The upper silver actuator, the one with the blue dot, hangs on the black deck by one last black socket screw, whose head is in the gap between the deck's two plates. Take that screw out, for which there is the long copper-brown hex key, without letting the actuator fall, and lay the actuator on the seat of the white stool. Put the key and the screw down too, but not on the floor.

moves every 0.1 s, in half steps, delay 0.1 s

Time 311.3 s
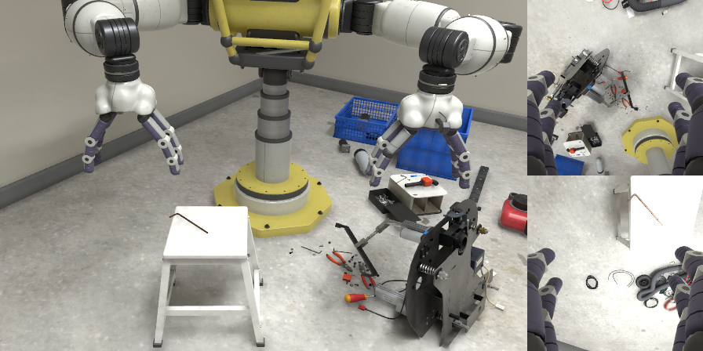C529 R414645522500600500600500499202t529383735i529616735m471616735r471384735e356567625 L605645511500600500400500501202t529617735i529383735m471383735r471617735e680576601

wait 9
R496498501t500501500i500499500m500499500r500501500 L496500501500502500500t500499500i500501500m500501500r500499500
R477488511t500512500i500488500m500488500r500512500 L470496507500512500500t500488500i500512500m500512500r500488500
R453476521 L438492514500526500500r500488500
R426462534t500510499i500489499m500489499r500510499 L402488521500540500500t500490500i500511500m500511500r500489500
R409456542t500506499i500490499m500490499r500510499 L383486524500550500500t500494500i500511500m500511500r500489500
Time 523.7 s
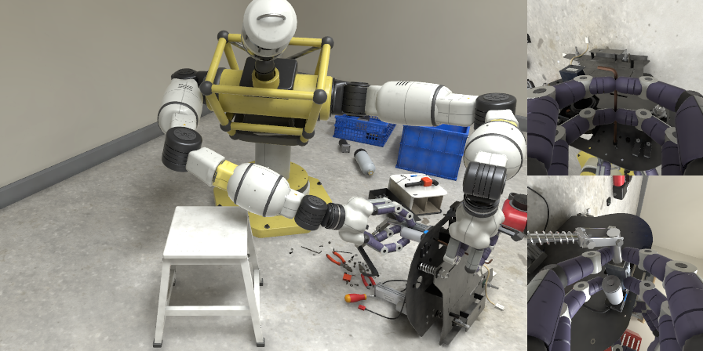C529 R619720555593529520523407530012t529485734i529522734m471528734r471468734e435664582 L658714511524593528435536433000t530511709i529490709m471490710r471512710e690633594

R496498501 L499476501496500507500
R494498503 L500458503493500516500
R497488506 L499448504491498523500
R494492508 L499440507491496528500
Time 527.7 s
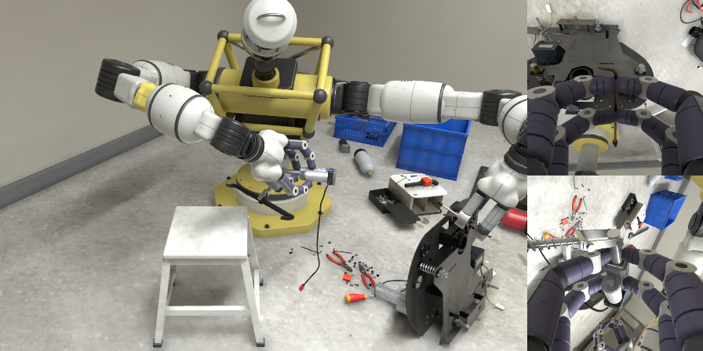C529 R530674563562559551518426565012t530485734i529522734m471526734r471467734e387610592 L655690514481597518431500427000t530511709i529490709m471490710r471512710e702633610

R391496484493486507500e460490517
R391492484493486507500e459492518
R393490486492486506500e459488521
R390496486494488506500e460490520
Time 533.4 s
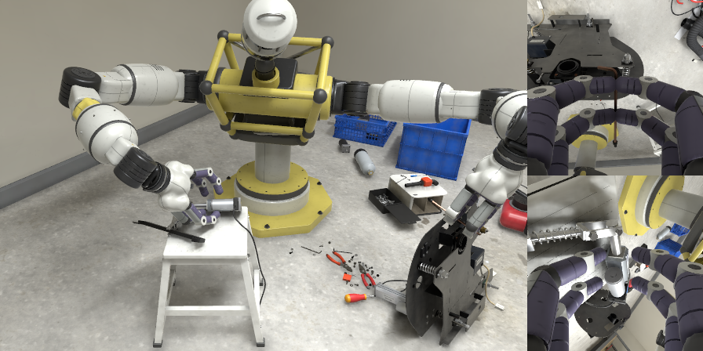C529 R458700557549568555507434575041t529474736i529541734m471543734r471464735e350622606 L642683509481596519429500430000t530511709i529490710m471490710r471512710e695629601

R496454476i500501500 L398466477500510500500e446470452
R489446475 L391478484500510503500e451476459
R479434476 L390490494499510501500
R469422480 L387492500499512501500
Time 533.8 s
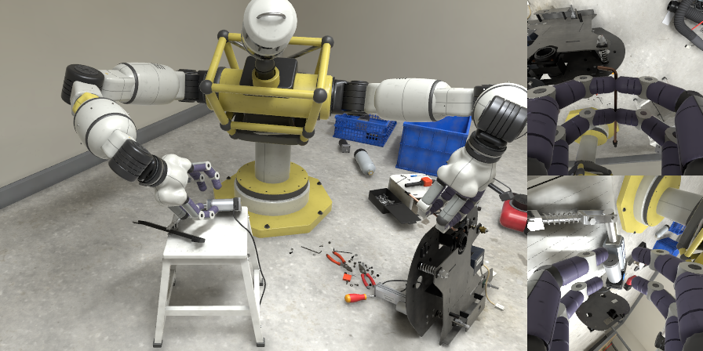C529 R457690552549568555507434575039t529476735i529541734m471543734r471464735e354618605 L618676503483596521423500436000t530511709i529490710m471490710r471512710e681621588

R455424486e497464514 L387494503499514501500
R439438490e486474520 L387498503500512503500
R421456494500500500500e475486523 L388502501500512503500e446486460
R407470497e466496525 L385498501500512503500e441484460
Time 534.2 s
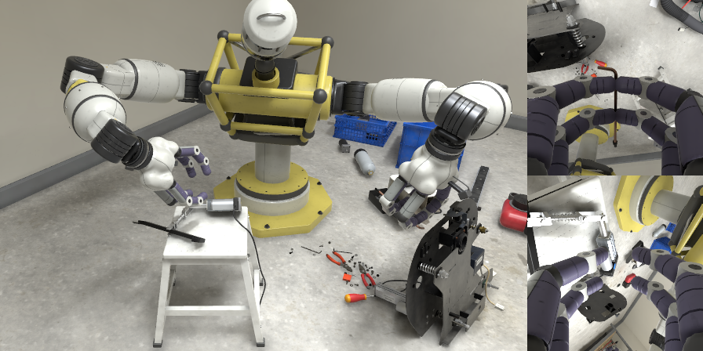C529 R449677549549568554508434575039t529476735i529541734m471543734r471464735e353613607 L598675504486597522418501443000t530511709i529490710m471490710r471512710e673619581

R400478501e465498527 L385494501500512503500e436484459
R397484501e465502527 L387498503500512503500e435492460
R395486503e467504524 L387502506500514503500e429490460
R395484503e473502521 L387500508500514503500
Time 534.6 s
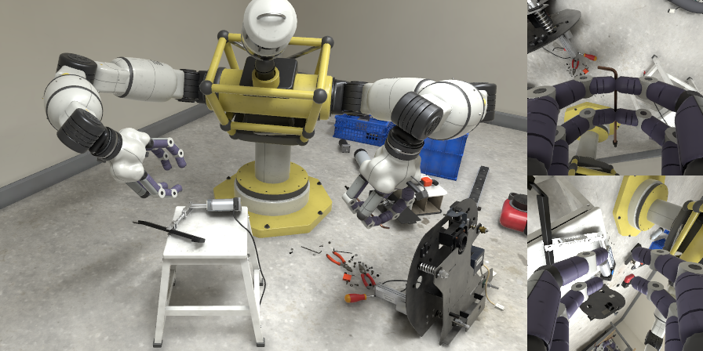C529 R429671548550568554508435575039t529476735i529541734m471543734r471464735e345613613 L574674504487596523413501450000t530511709i529490710m471490710r471512710e659616573

R397482504 L388500510499514501500
R397486504 L390508511499514501500
R404492503 L398512511499514501500
R417490501e493492510 L409506511500512503500
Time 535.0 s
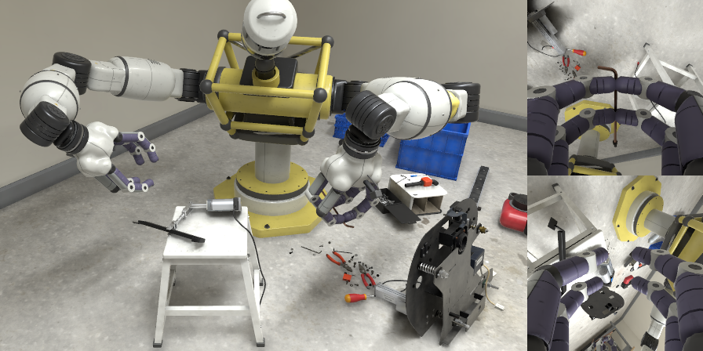C529 R405668549550568554508435575039t529476735i529541734m471543734r471464735e337614619 L548676506491596525408501461000t530511709i529490710m471490710r471512710e640614564

R426488503 L409502511500512503500
R435490503 L402504513499512501500
R448498501e538420504 L390512514499514501500
R475498500 L388514515500516500500e408494482
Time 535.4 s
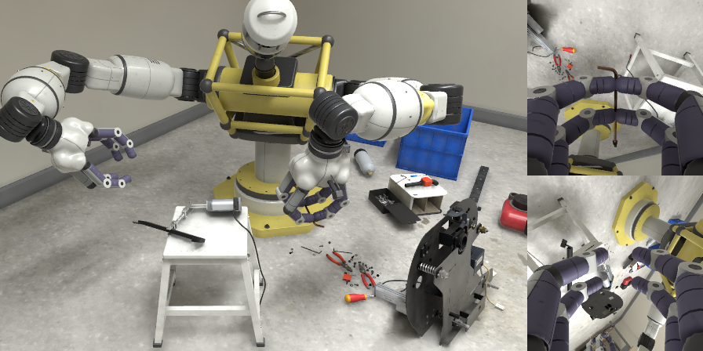C529 R392665549550568554507435575039t529477735i529541734m471543734r471464735e337611621 L531676508492596526405500469000t530511709i529490710m471490710r471512710e629614560

L393512517499514501500e411494484
R496490501 L394512521496512501500e418496489
L401526523496510501500e429506491
L404548525497508503500
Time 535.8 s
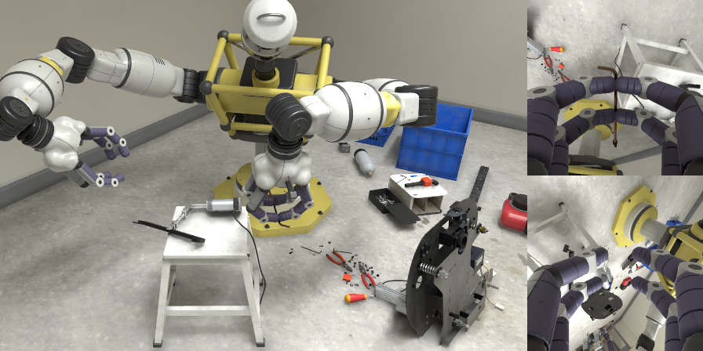C529 R388664549550568554507434575039t529477735i529541734m471543734r471464735e341602621 L507679512496597526402501480000t530511709i529490710m471490710r471512710e605614556

R500502500 L412546528497506503500
L414540530496504504500
L422546527494504503500
L436554521493502501500
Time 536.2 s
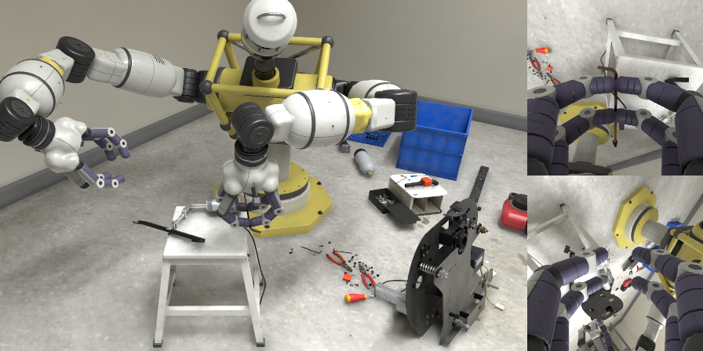C529 R388664549549568555507434575039t529477735i529541734m471543734r471464735e342602621 L490687517497597525401501484000t530511709i529490710m471490710r471512710e595617555

L456552516492500503500
L476540507492500503500e501506499
L492528503494500503500
L497514500
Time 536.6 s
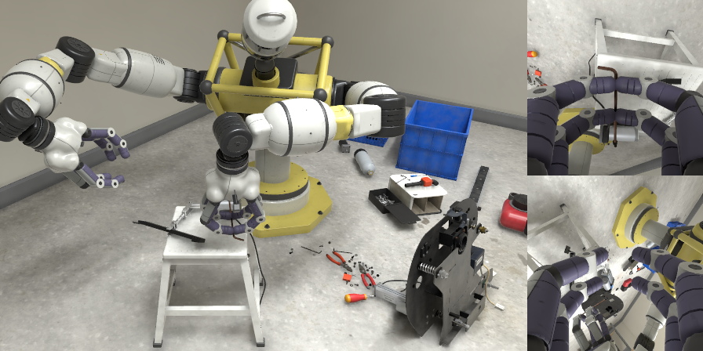C529 R388665549549568554507434575039t529477735i529541734m471543734r471464735e342602621 L480699521497598520401500485000t530511709i529490710m471490710r471512710e589620554

hold
hold
hold
hold
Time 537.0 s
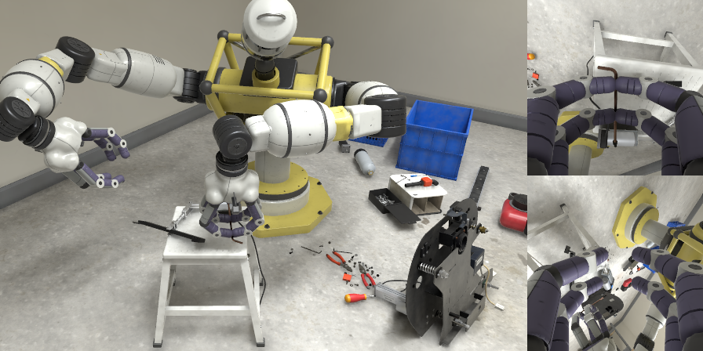C529 R388665549549568554508434575039t529477735i529541734m471543734r471464735e341602621 L480699521496598519401499485000t530511709i529490710m471490710r471512710e590620554

L501510496493500501500
L501518493486500503500
L500528500482500501500
L499534507482500499500
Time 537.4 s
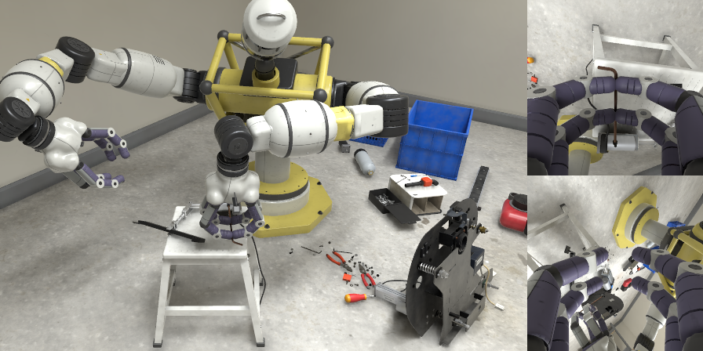C529 R388665549549568554508434575039t529477735i529541734m471543734r471464735e341602621 L480702519495599513401497485000t530511709i529490710m471490710r471512710e593620554

L496534516483500497500
L496530521487500499500
L497522523492500500500
L497516523
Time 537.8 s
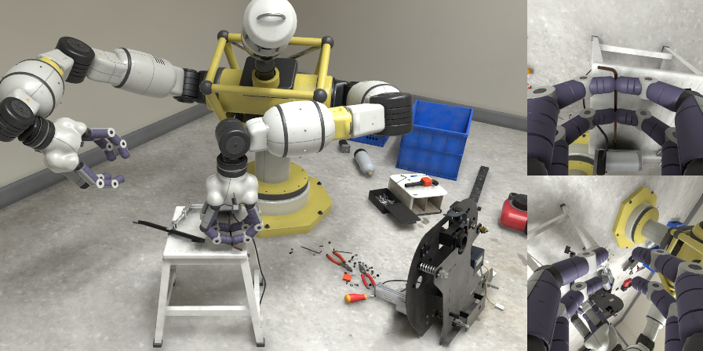C529 R388665549549568554507434575039t529477735i529541734m471543734r471464735e341602621 L479709522497600502401497485000t530511709i529490710m471490710r471512710e595619554

L499514516
L500514508
L500516503
L500516500
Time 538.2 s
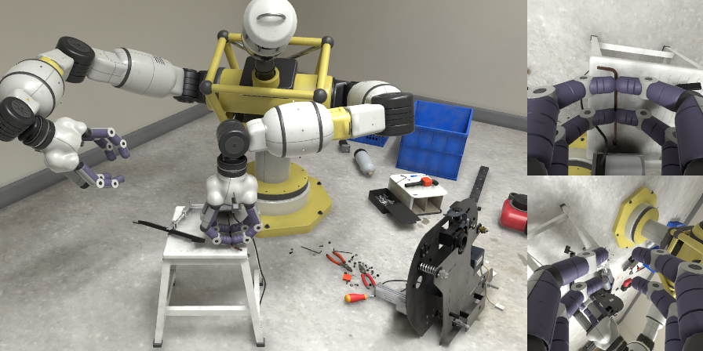C529 R388665549549568554507434575039t529477735i529541734m471543734r471464735e341602621 L479712525497600501401497486000t530511709i529490710m471490710r471512710e595619554

L500516500
L500512500
L501510501
hold
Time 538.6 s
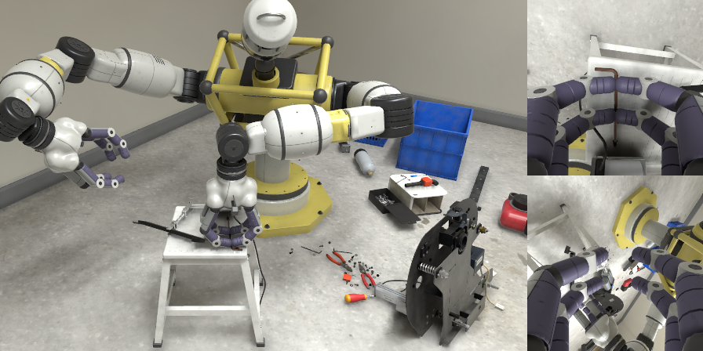C529 R388665549549568554507434575039t529477735i529541734m471543734r471464735e341602621 L479714525497600501401497486000t530511709i529490709m471490709r471512710e595620554

hold
hold
L501504499t500490494i500519487m500521485r500476482
Lt500495498i500510495m500511494r500488493e501494501
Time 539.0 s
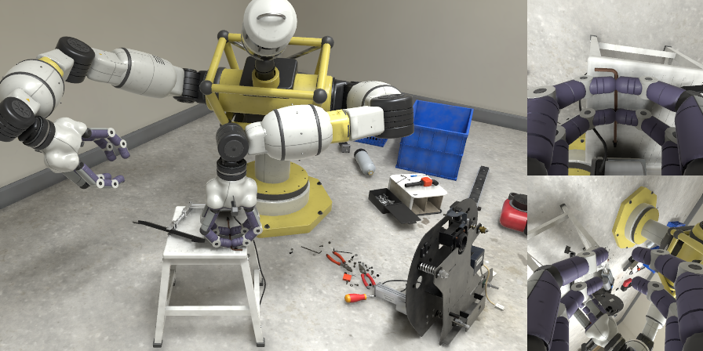C529 R388665549549568555507434575039t529477735i529541734m471543734r471464735e341602621 L479714525497600500401497486000t530511709i529490709m471490709r471512710e595620554

Lt500501500i500501500m500501500r500499500
Lt500502500i500498500m500498500r500502500
Lt500504500i500495500m500495500r500504500
Lt500508501i500490500m500490500r500508500
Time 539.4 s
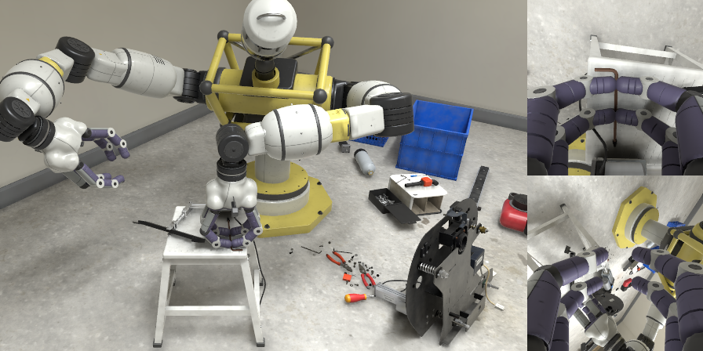C529 R388665549549568554508434575039t529477735i529541734m471543734r471464735e341602621 L479715525497600501401497486000t530513710i529490710m471490710r471512710e595619554

Lt500506501i500491501
L500500500
Lm500498501
hold
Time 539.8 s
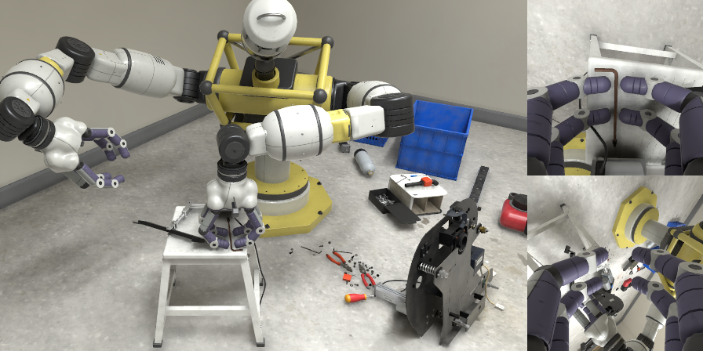C529 R388665549549568554508434575039t529477735i529541734m471543734r471464735e341602621 L479715525497600501401497485014t530520711i529480710m471480711r471520710e595620554

Li500499501
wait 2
L500492500i500499501
L501482501
L503468500
L506460500
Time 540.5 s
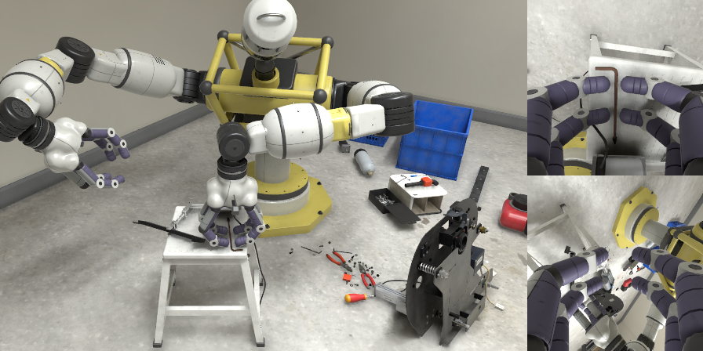C529 R388665549549568555507434575039t529477735i529541734m471543734r471464735e341602621 L479712525497600501401497485015t530520711i529480711m471480711r471520710e595619554

L514448500
L523438500
L534428500
L544428501
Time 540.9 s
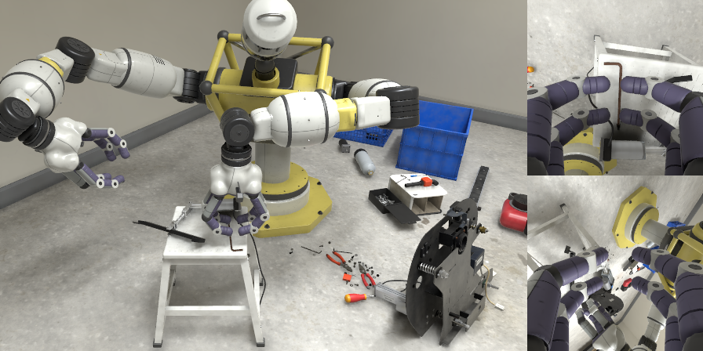C529 R388665549549568554507434575039t529477735i529541734m471543734r471464735e341602621 L483699525496600501401496485015t530520711i529480711m471480711r471520710e600613556

L559434500
L569436501
L574438500e562470517
L575442502e559470520
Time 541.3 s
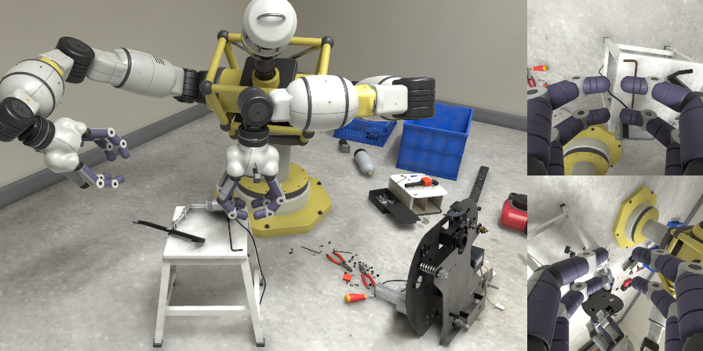C529 R388665549549568554507434575039t529477735i529541734m471543734r471464735e341602621 L497685525496600500401496486015t530520711i529480711m471480711r471520710e613607559

L562452500
L547464501
L524484501
hold
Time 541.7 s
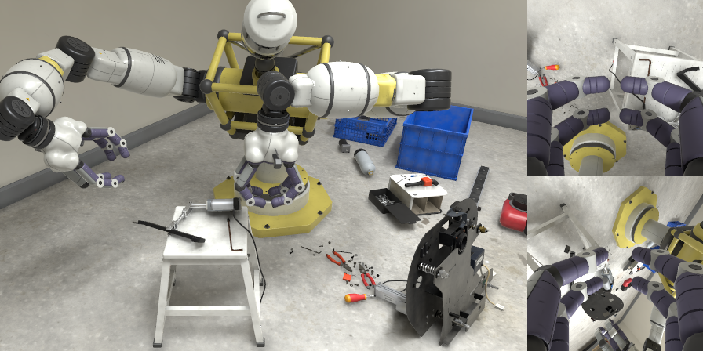C529 R388665549549568554508434575039t529477735i529541734m471543734r471464735e341602621 L507677526496600501401496485015t530520711i529480711m471480711r471520710e622604562

hold
hold
hold
hold
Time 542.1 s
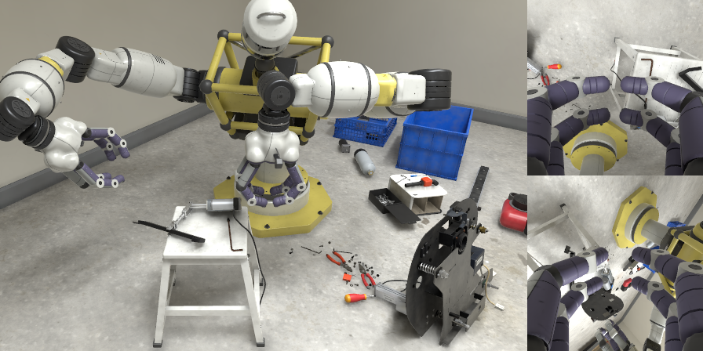C529 R388665549549568554508434575039t529477735i529541734m471543734r471464735e342602621 L507677526497600501401497485015t530520711i529480711m471480711r471520710e621604562

hold
hold
hold
hold
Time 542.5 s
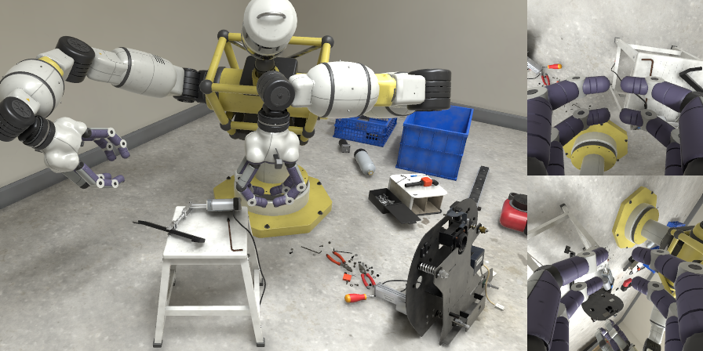C529 R388665549549568554508434575039t529477735i529541734m471543734r471464735e342602621 L507677526497600501401497485015t530520711i529480711m471480711r471520710e621604562

hold
hold
hold
hold
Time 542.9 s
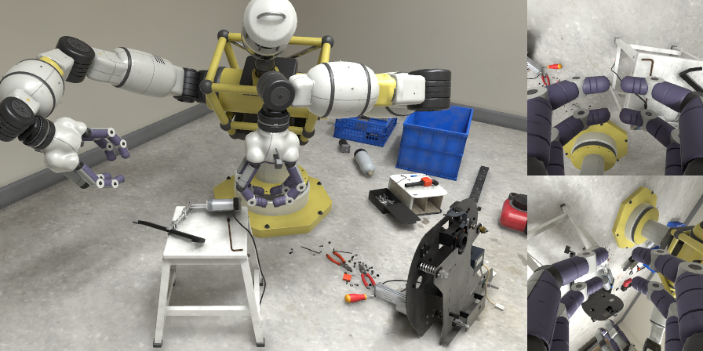C529 R388665549549568554508434575039t529477735i529541734m471543734r471464735e342602621 L507677526497600501401497485015t530520711i529480711m471480711r471520710e621604562

done
